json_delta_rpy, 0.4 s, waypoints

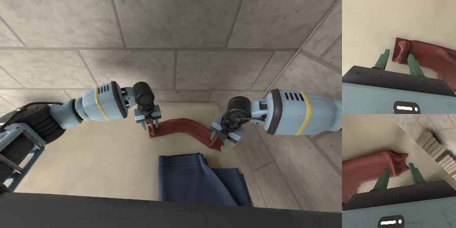R 455 -206 37, -1 0 -100, -61 -79 1, 53. L 518 124 41, 0 0 -100, 32 -95 0, 50. Base. Head 3 49. Camera 188 4 519, 66 3 -75, 5 -100 0

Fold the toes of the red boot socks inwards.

{"right": {"position": {"x": -0.5, "y": 8.1, "z": -14.9}, "rotation": {"roll": 0.0, "pitch": 0.1, "yaw": -0.1}}, "left": {"position": {"x": 0.1, "y": 0.0, "z": -0.1}}, "base": {"forward": -0.2, "left": 0.0, "turn_left": 0.0}, "head": {"pan": -0.1, "tilt": 0.0}}
